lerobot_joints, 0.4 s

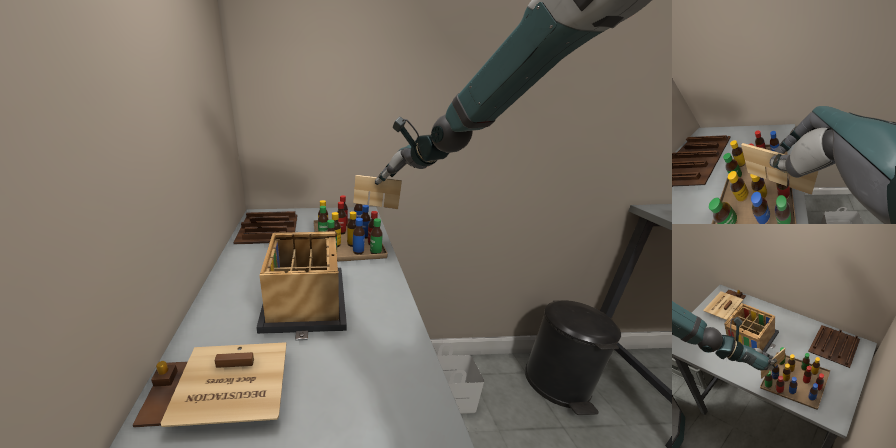R joints -49 69 66 -10 57, 556 622 1013, -7 68 -73, 99 11 0, 0, tips 16 39 124, 16 55 126, 7 44 70. Torso joints 810. Base. Camera -218 409 1254, 83 36 -42, 40 -92 -1
{"j1.pos": -48.7, "j2.pos": 69.4, "j3.pos": 65.6, "j4.pos": -9.8, "j5.pos": 57.5, "grip.pos": 0, "thumb_x.pos": 16.0, "thumb_y.pos": 38.9, "thumb_z.pos": 124.3, "index_x.pos": 16.3, "index_y.pos": 55.3, "index_z.pos": 125.7, "middle_x.pos": 6.7, "middle_y.pos": 44.0, "middle_z.pos": 70.0, "t1.pos": 810.2, "forward.pos": 0.0, "left.pos": 0.0, "turn_left.pos": 0.0}

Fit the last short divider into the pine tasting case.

{"j1.pos": -48.8, "j2.pos": 69.6, "j3.pos": 65.4, "j4.pos": -9.6, "j5.pos": 57.5, "grip.pos": 0, "thumb_x.pos": 15.0, "thumb_y.pos": 40.9, "thumb_z.pos": 123.3, "index_x.pos": 16.3, "index_y.pos": 52.3, "index_z.pos": 124.7, "middle_x.pos": 6.6, "middle_y.pos": 44.0, "middle_z.pos": 70.3, "t1.pos": 810.2, "forward.pos": -53.5, "left.pos": 1.9, "turn_left.pos": -4.3}
